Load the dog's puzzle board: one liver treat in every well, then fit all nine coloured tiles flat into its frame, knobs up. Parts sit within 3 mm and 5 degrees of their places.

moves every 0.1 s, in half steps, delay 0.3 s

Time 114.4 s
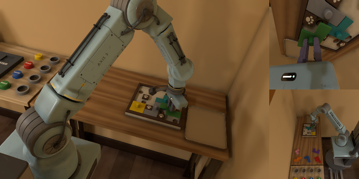C540 R553667420500600500465500594014e504552396

R498504501500502500500
hold
hold
R499504498
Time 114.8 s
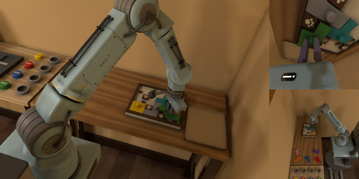C540 R553670420500600500465500594014e506555397

R500510494
R501514496
R500514500
R500510500
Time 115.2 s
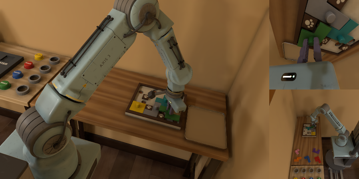C540 R553671419500600500466500594014e506555398

R500508500
R500506500
hold
hold
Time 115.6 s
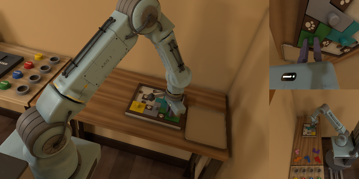C540 R553674419500600500466500594014e508557398

R500500500500500500510
R500500500500500500507
hold
hold
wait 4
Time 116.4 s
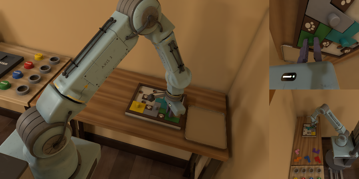C540 R553674419500600500466500594014e508557398

R500498500
R500486500
R499472502
R499464502
R496466501500500500507
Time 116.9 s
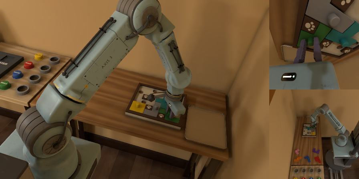C540 R553674419500600500466500594021e508557398

R484480503
R465494508
R432500516500502500500
R404500520
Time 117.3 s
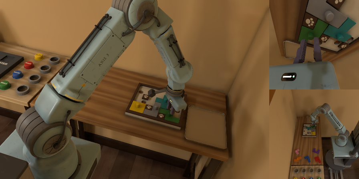C540 R552668419500600500466500594021e505553397

R387500526500504500500
R380500525
R380500525500504500500
R380500525500504500500
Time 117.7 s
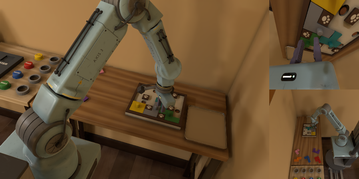C540 R539666423500600500467500594028e497549399

R380500525498504501500
R381500527
R383500527501504502500
R382500525501504502500
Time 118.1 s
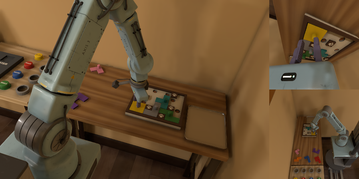C540 R513667429500600500470500595028e482544403

R382500525500504500500
R380502525
R381506527500504500500
R383512527
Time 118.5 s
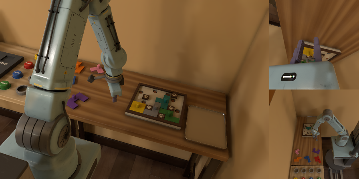C540 R487667435500600500473500596028e465541407

R388518525499504502500
R398520522
R424518518500502500500
R453516512
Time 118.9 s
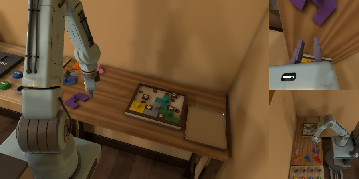C540 R461668441501600500475500597028e446542410

R481508506
hold
hold
hold
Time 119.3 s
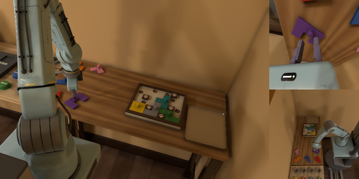C540 R444672445501600500477500597028e434546413

R499510498
R499522496
R499526498
R500524500
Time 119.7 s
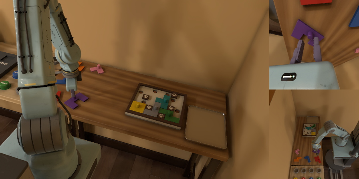C540 R443672445500600500477500597028e434546413

R500518500
R500512500
R500508500
R500504500500500500481
